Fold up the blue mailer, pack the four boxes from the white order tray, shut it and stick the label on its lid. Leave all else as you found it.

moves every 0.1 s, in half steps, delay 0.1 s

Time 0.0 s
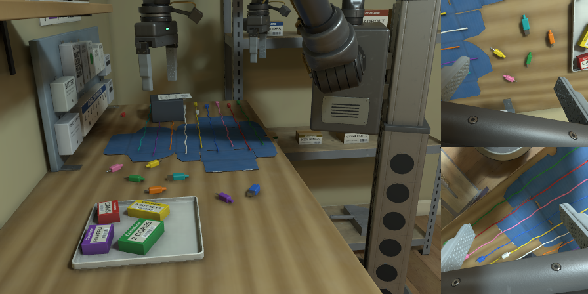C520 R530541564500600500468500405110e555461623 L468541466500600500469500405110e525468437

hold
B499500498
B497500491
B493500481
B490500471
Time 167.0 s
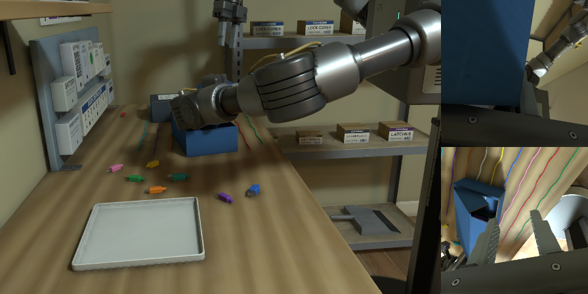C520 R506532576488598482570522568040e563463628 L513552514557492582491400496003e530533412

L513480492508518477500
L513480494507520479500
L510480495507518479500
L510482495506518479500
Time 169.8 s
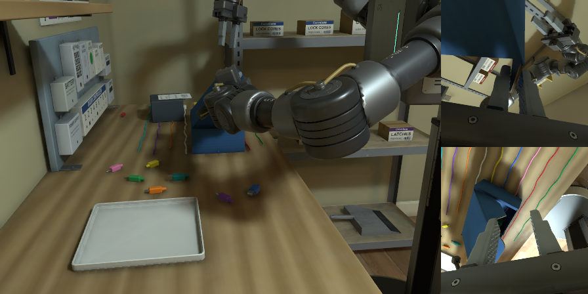C520 R506532577488597482570522568040e563462628 L512545512511492599462408497013e543540390

L473486492477448477500
R511506487499506497506 L471484492482460474500
R527516465496516494500e495502496 L469480493493478468500
R541526447495526492513 L463474495500492464500
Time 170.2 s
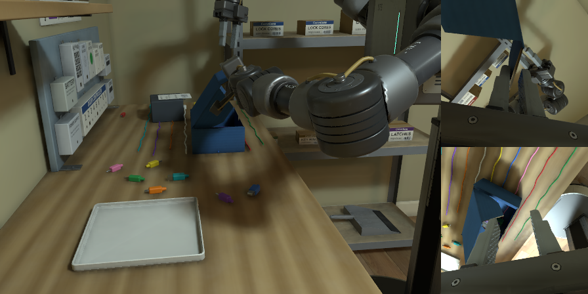C520 R508533574488597481574521564046e563463628 L507542511484505599447415495013e545536385

R546530438495530490500 L461474496504498461500
R543532435493528489507 L461474496503500463500
R537534433493528489500 L457476495503500463500
R530536430493528491507 L453478496505500463500
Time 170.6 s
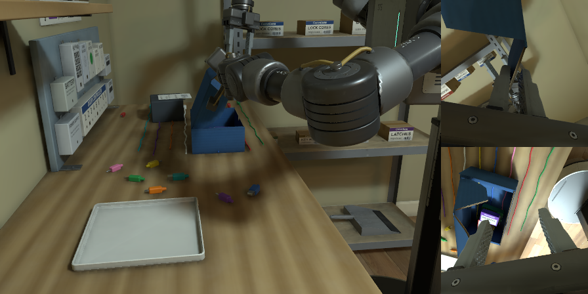C520 R516539561491597479586518548060e559465626 L499537510485507599427432494013e542533386

R520538427493528491500 L449480494505500463500
R510538425493526491507e462516459 L449484494504500465500
R501538426495526492500 L447486494504500465500e483482517
R499538427494524494507 L449490494504500465500
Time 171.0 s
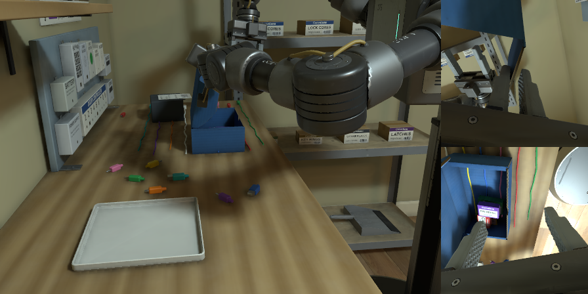C520 R519546548492597477593515533074e553468620 L491534509486508599414449492013e540531389

R497538427494524494500 L449492494504500465500
R497540427494524494506 L447496494502500465500
R495540426494524494500 L446498495502500465500
R496532441495518496500 L457500495502498471500
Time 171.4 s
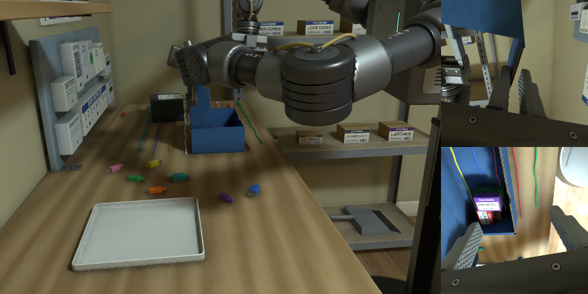C520 R518554532493596474598511514087e543474607 L479533508489509599404475492013e535528395

R499516468497510497500 L477500498
hold
hold
hold
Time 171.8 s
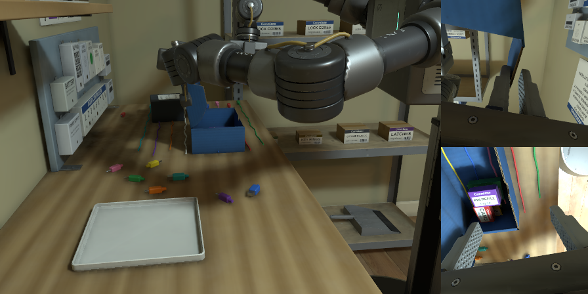C520 R517556528493596474599510509087e540476604 L476533508489509599402481491013e534528397

hold
hold
L496502499
R500500500
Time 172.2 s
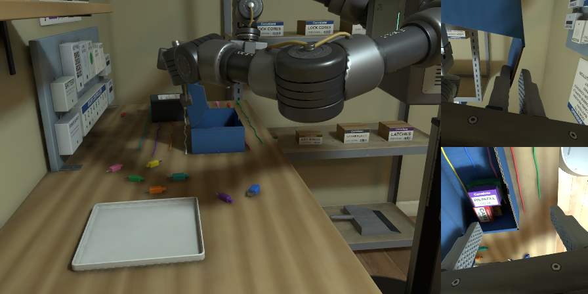C520 R517556528493596473599510509087e541476604 L476533508489509599402481491013e534528397

hold
hold
R471520475
R444542450499500497500
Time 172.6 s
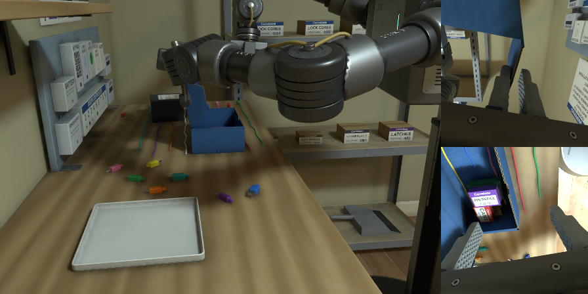C520 R516557527493596473599510509087e540477603 L476533508489509599402481491013e534528397

R428556434e462540422
R430558436497500497500e468538423
R441560445 L498500499
R458562457
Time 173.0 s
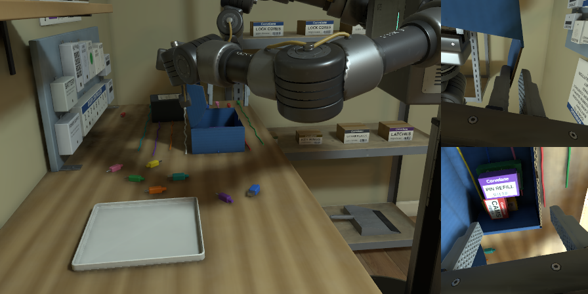C520 R502569515496596472599507509087e533485588 L475533507489509599402481491013e534528397

R471562464
R477564470
R485558476
R492550480
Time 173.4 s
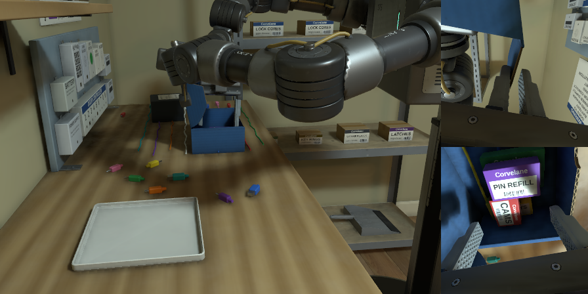C520 R498581509495596472599508510087e530494580 L475533508489509599402481491013e534528397

R498542487
R500540489
R499536491
R501530492
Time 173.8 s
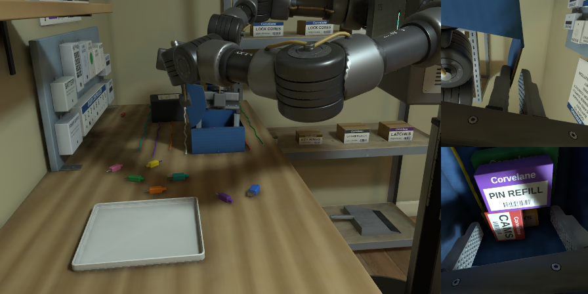C520 R497588507495596472599508509087e529498577 L476533508489509599402481491013e534528397

R501518496
hold
hold
R500500500500502500496 L500500500500500500497
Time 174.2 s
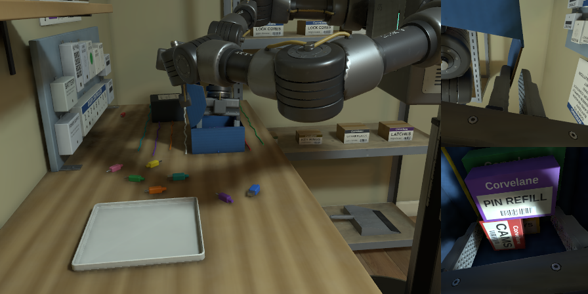C520 R497591506495596472599508509087e529502576 L476533508489509599402481491013e534528397

R500500500 L500500500500500500497
L500500500500500500497
R500500500500500500496
L500500500500500500497
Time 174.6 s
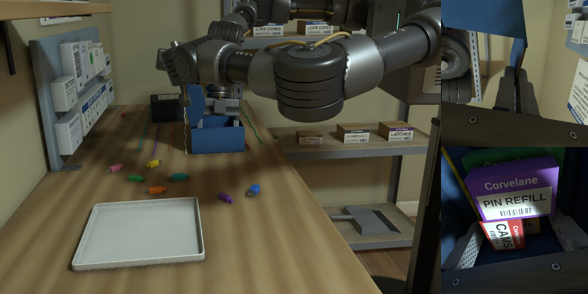C520 R497591506495596472599508509079e529502576 L475533508489509599402481491004e534528397

R500500500500500500496
hold
R502500501500500500496
hold
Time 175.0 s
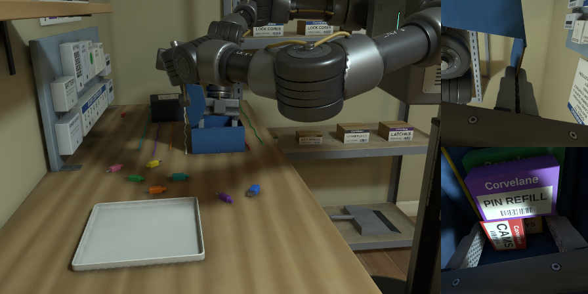C520 R497591506495596472599508509072e529502576 L475533508489509599402481491002e534528397

R502500501500500500496 L502500501500500500506
R500500500
hold
R500500500500498500496 L500500500
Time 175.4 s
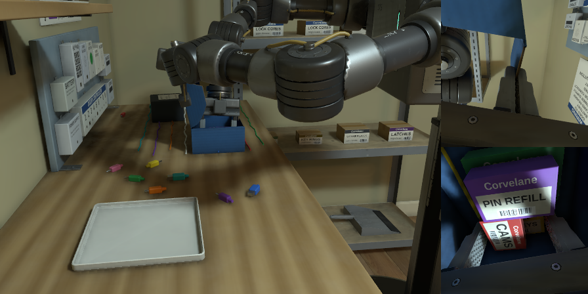C520 R497591506495596472599508509070e529502576 L476533508489509599402481491002e534528397

hold
hold
hold
R500500500500500500506
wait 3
R498498510
R498496518
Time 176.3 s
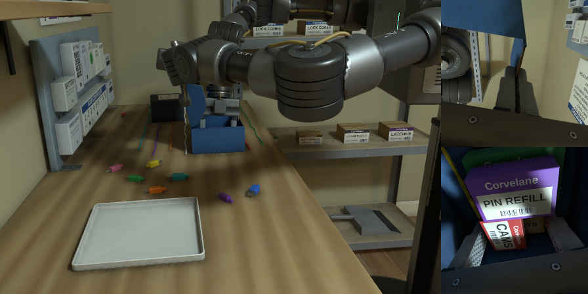C520 R497591506495596472599508509070e529502576 L476533508489509599402481491002e534528397

R497496526 L502498501
R499498525
R499498527e503490522
R497500526
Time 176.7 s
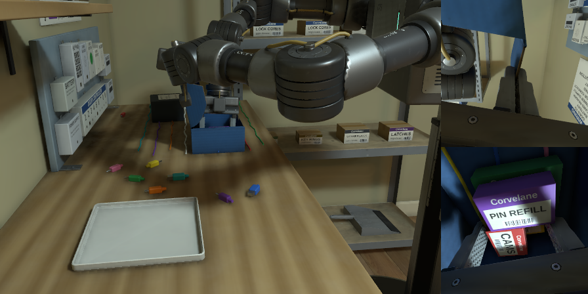C520 R497591511495596472599508509070e529501580 L476533508489509599402481491002e534528397

R497502525 L500500500
R499506521
R500504513
hold
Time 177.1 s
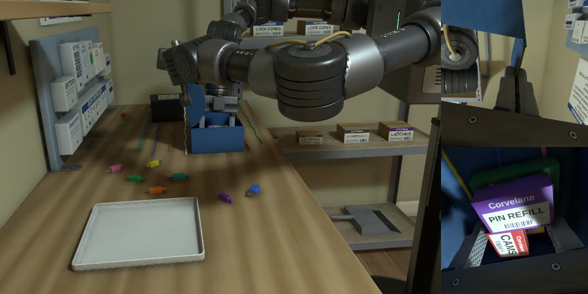C520 R497591515495596472599508509070e529501584 L476533508489509599402481491002e534528397

hold
hold
L504504499499500521492
L508506501495500543500
L513510500494500557500
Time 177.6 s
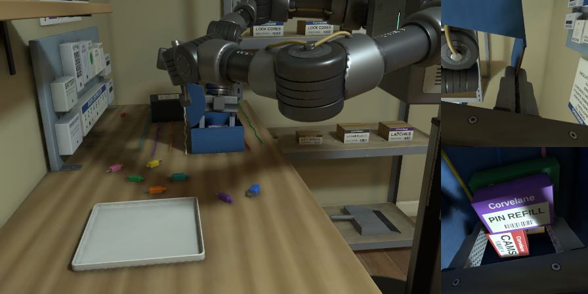C520 R497591515495596471599508509070e530501584 L476533508488509599404472491002e535528396

L513512500494502557500
L511514500492502557500
L508516501492502557500
L508518501492502559500e503496492
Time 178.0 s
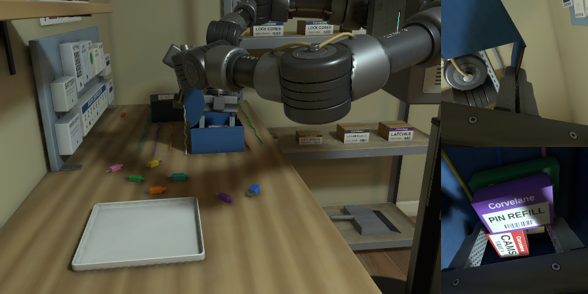C520 R497591515495596472599508509070e529501584 L478535508485508599419442492002e536528394

L508518501492502559500e506496489
L506520500492502559500e505500493
L504522499492500559500e503504497
L503522499492500559500
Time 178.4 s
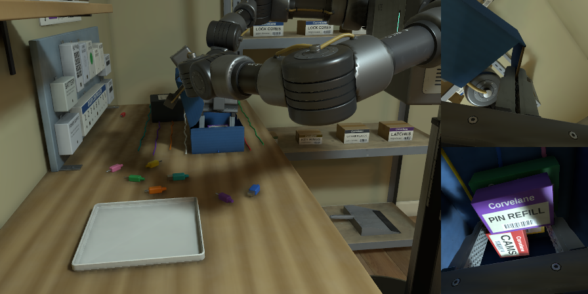C520 R497591515495596472599508509070e530501584 L480538508482505598452412496002e537529393

L500520500492500550500
L496506499496500511500
L496492499500500470500
L494482498505500444500
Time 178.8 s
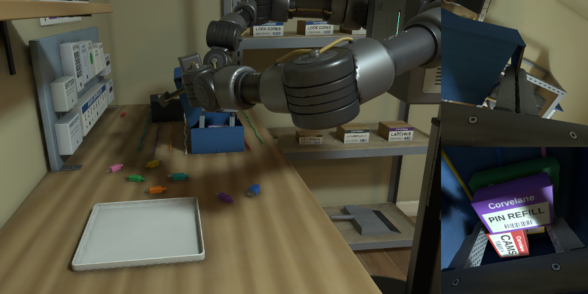C520 R497591515495596472599508509070e530501584 L481541508481503598474403498002e537530393

L494480498505500438500
L494482498506500436500
L494482498505500438500
L494484500507500439500
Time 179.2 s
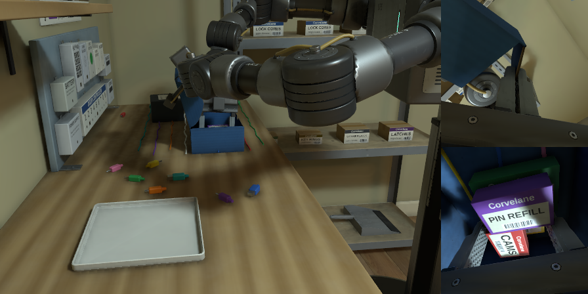C520 R497591515495596472599508509070e529501584 L480537508483507598435424494002e537529394

L492486499507500441500e494490506
L494490498504500461500
L498496499502502484500
hold
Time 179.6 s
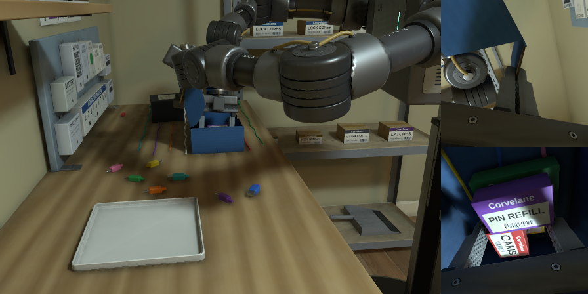C520 R497591515495596472599508509070e530501584 L478534508486508599414450492002e536527395

hold
R499504502500500500510 L500500500500500500506
hold
hold
hold
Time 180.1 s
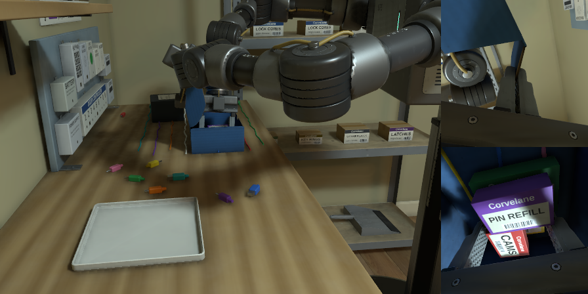C520 R496591515495596471599508509079e530501584 L478534508486508599414450492002e536527395

R502498501
R502474501
R503444503
R507420511
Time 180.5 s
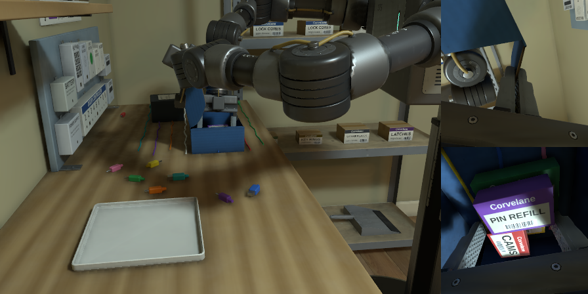C520 R497590516495596472599508509080e530500584 L478534508486508599414450492002e536527395

R515414524502498501497
R526414546502488501500e523432549
R533420567503476503500e530432564 L503500499499502502510
R532430582505454510496e537432569 L513502500499500508506
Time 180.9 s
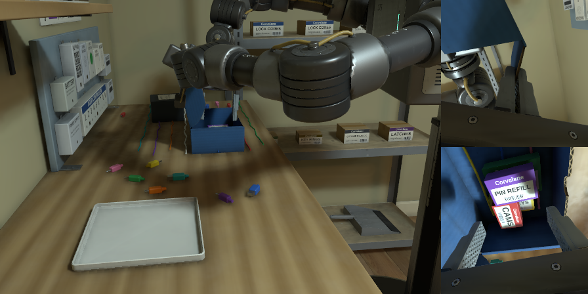C520 R499574520495596472599509512077e533489591 L478534508486508599414450492002e536527395

R529440585509432516500 L525502503498500516509
R525448584512418519496 L532502505497500520500
R522450580511414521500 L533500503496500522506
R518454579511414521496 L533502503498500523500
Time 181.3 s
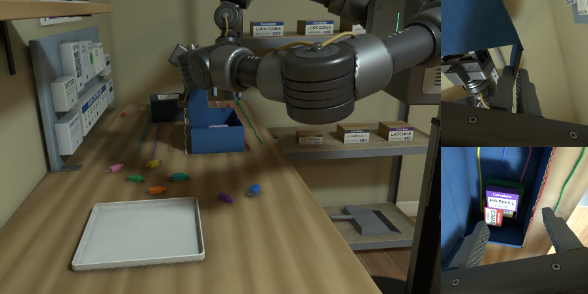C520 R505561536496597475585516550069e540476603 L482535509485508599418443493012e537528393

R513456575511414521500 L533502497496502524504
R501456566511414521496e539450527 L536500466488508528500
R488456557511414521500e535452515 L539496433480518533500
R474454548511414521496e529456502 L540496430463534544500
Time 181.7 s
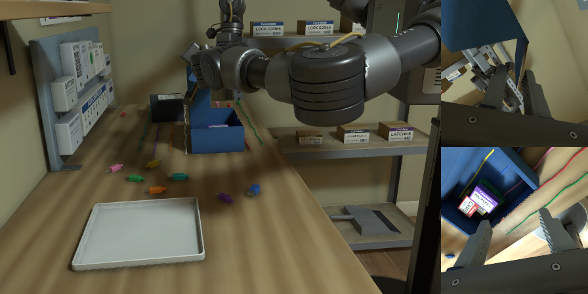C520 R508553551495598480540520589061e549466611 L489535507485510598429430496022e540527388

R464456540511414521500e521462495 L538498448449546552500
R456456539511414521496e517464487 L531496467439554557500
R452460538511414521500e512470485 L527500478436556558500
R449462530511412521496e504486489 L522502480434556559500
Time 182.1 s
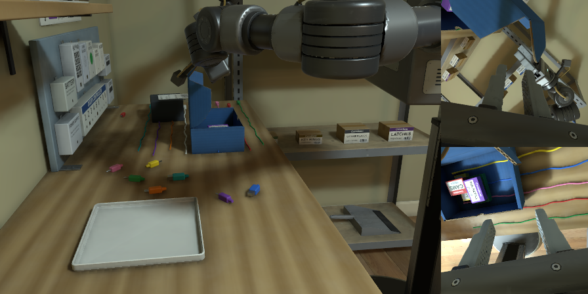C520 R500543560491598484474513596053e554457610 L496535495506542591466416541022e539501387

R447470517511414521500e495496485 L516504478435554557500
R441490498511414521496e478514477 L507508481435554557500
R436506483510420520500 L497510486435554557500
R455512484506446513496 L485512495435554557500
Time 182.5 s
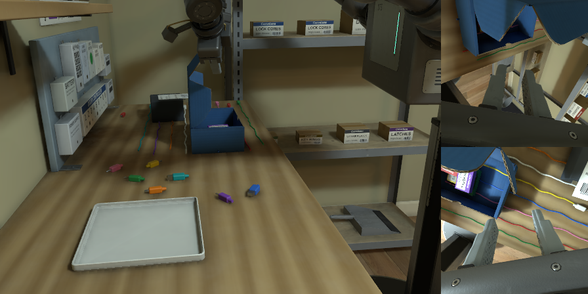C520 R489538563486598485425499566045e551458606 L499536491510578561519438576022e536474403

R479506493 L477514498435554557500
R498500499501496503496 L475514504435554557500
L476510506440552555500
R503498499499500502496 L482506504459534536500e517452587
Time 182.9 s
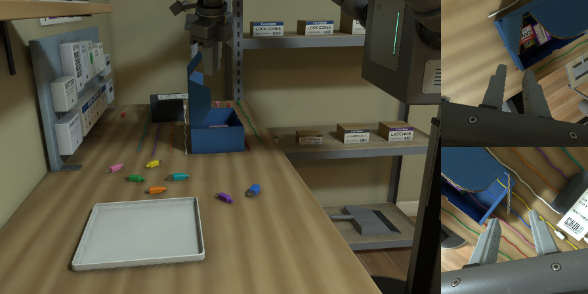C520 R485539561485598485415495552037e550459604 L495538491491597522563488577022e538456427

R501500498 L489504500481514517500
R499502497500500500496
hold
R501500498500500500496
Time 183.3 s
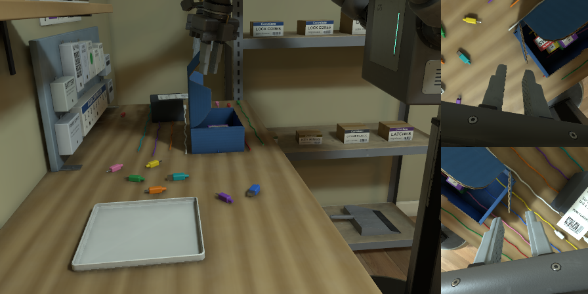C520 R485539561484597484415495552029e550459604 L493539491481598511571506570022e540454433

R501498503500500500500
R501498503500500500496 L503498503
L503500503
L501500503
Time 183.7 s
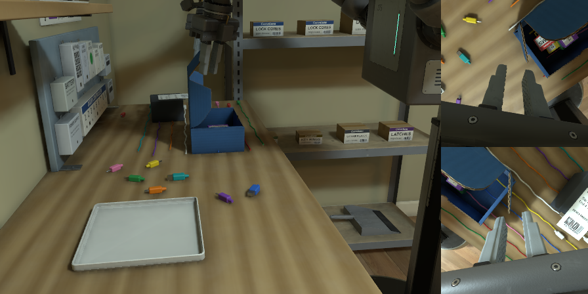C520 R485539561484597484415495552021e550459604 L493539491481598511571505570022e540454433

hold
hold
hold
R500512494499516496500 L501508509501480498500
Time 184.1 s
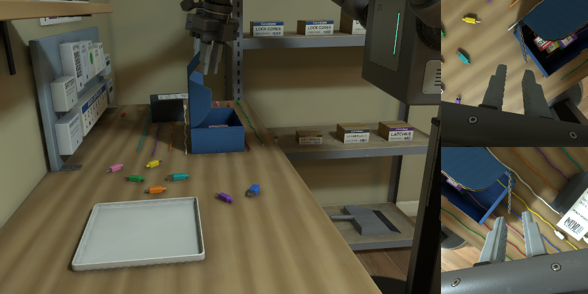C520 R485539561484598484415495552021e550459604 L493539492481598511571505570022e540454433

R500522487501532492500 L500516517502458494500
R502532484500538489500 L500522523503446492500
R498532487501532492497 L498524523503448492497
R499534491500520494500 L500532519502458494500
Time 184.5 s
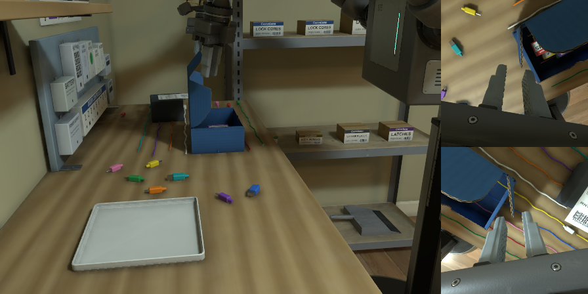C520 R485543559486598487424498565021e547461602 L493541494482598508554503584022e538456437

R498534495 L497536514501472496495
R498534495 L495540507501486498500
R496532494500500500493 L493540502500494500493
R497520497 L496528501
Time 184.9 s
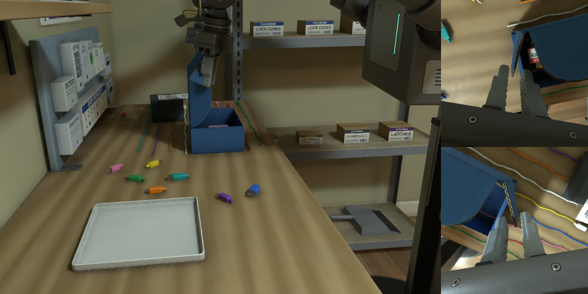C520 R485550558488599488430500572012e544466600 L493549497484599505534500594011e533463442

R498510499500500500496 L499512502500502500497
R502500501 L502500501
R502498501500500500497 L502498501500500500497
hold
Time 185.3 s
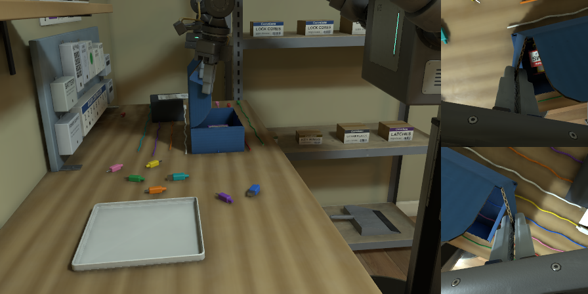C520 R484553557488599488430500572004e543467600 L492552497484599505534501594004e533464442

R501498498499504502500 L501498503502498501500
R511500493498520506500 L506500506502488507500
R520502486496538511500 L512502513500474511500
R525504484495550513504 L515504516499464515504
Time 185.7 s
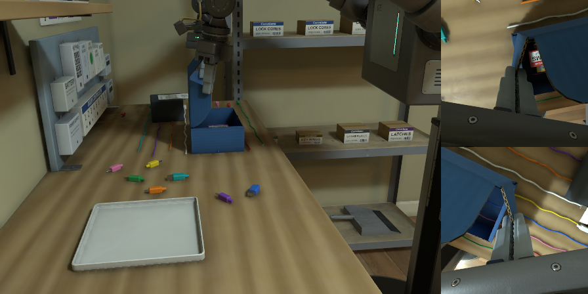C520 R485553557484598489437498577002e544467602 L493552498481598505529501596002e533464443

R526506482493552512500 L517506519501464515500
R522508480493552512500e502500507 L513508517503464514500e502496529
R520508480491550512500e499498497 L511508517503464514500e504498531
R518508479491550512500 L511506517503464514500
